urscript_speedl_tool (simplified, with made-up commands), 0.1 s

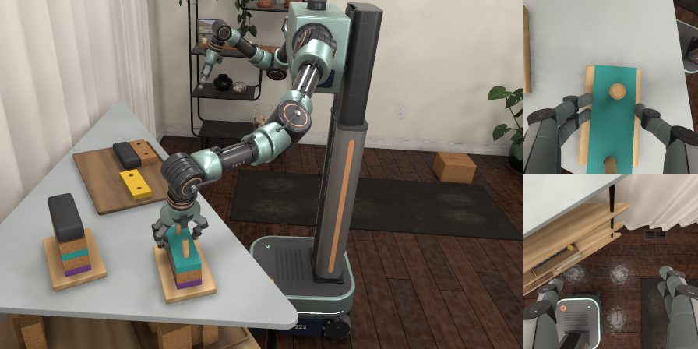R -227 577 1858, -34 94 0, -1 0 100, 126, tips 0 -75 146, 12 74 147, -12 74 147. L -167 658 852, -12 94 32, 93 0 36, 54, tips 0 39 145, 12 -32 147, -12 -32 147. Base. Camera 1546, 3 48 87, 100 -5 0

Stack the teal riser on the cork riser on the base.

right: speedl(in_tool([0.000, 0.000, 0.000, 0.00, 0.00, 0.00]), a=5)
right: rq_move(0)
right: set_thumb([0.000, 0.000, 0.000])
right: set_index([0.000, 0.000, 0.000])
right: set_middle([0.000, 0.000, 0.000])
left: speedl(in_tool([0.024, 0.000, -0.056, 0.00, 0.00, 0.00]), a=5)
left: rq_move(137)
left: set_thumb([0.000, 0.019, 0.001])
left: set_index([0.000, -0.017, 0.001])
left: set_middle([0.000, -0.017, 0.002])
set_base([0.000, 0.000, 0.00])
